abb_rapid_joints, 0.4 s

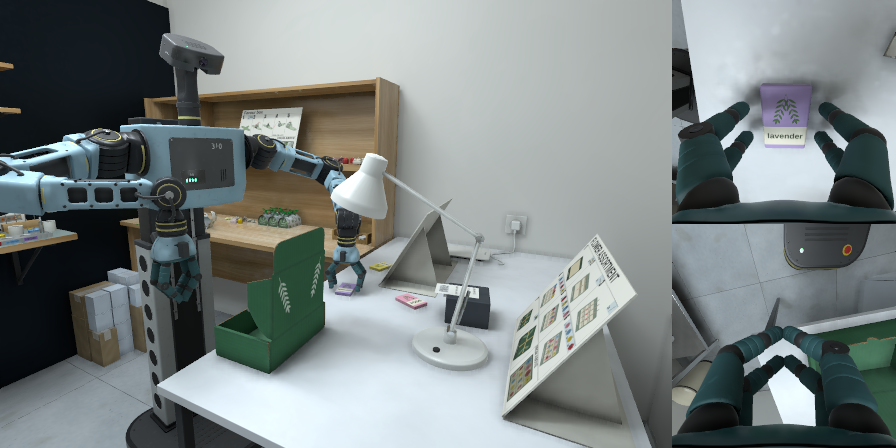R joints 62 68 -77 135 73 -88 -24, 339 -215 894, 1 0 -100, 0 100 0, 0, tips 19 -7 130, 19 6 131, -19 7 130, -19 -7 130. L joints 47 71 -79 110 66 -67 -116, 383 322 768, 0 0 -100, 93 38 0, 71, tips 19 44 131, 19 -44 131, -19 -44 131, -19 44 131. Torso joints 702. Base. Camera 1084 -568 1212, -63 75 -21, 77 64 1
T_ROB_R: MoveAbsJ [61.6,68.2,-77.0,134.8,72.6,-87.7,-24.4], vmax, fine, tool0;
T_ROB_R: g_MoveTo 0.0;
T_ROB_R: Set_thumb [18.8,-7.5,130.0];
T_ROB_R: Set_index [18.6,5.7,130.6];
T_ROB_R: Set_middle [-18.6,6.6,130.5];
T_ROB_R: Set_ring [-18.6,-6.7,129.7];
T_ROB_L: MoveAbsJ [47.4,71.2,-78.8,109.6,66.4,-67.4,-115.8], vmax, fine, tool0;
T_ROB_L: g_MoveTo 71.5;
T_ROB_L: Set_thumb [18.5,43.9,131.2];
T_ROB_L: Set_index [18.6,-43.8,131.0];
T_ROB_L: Set_middle [-18.6,-43.9,130.8];
T_ROB_L: Set_ring [-18.6,44.0,131.1];
Set_torso [702.2];
Set_base [0.0,0.0,0.0];

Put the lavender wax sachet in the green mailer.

T_ROB_R: MoveAbsJ [61.6,68.1,-77.0,134.7,72.6,-87.7,-24.4], vmax, fine, tool0;
T_ROB_R: Set_thumb [18.8,-6.1,129.5];
T_ROB_R: Set_index [18.6,2.0,129.3];
T_ROB_R: Set_middle [-18.6,3.5,128.8];
T_ROB_R: Set_ring [-18.6,-3.8,128.6];
T_ROB_L: MoveAbsJ [46.5,70.4,-79.3,108.4,65.4,-66.1,-115.7], vmax, fine, tool0;
T_ROB_L: g_MoveTo 69.9;
T_ROB_L: Set_thumb [18.5,41.5,131.2];
T_ROB_L: Set_index [18.6,-41.5,131.0];
T_ROB_L: Set_middle [-18.6,-41.0,130.8];
T_ROB_L: Set_ring [-18.6,41.7,131.1];
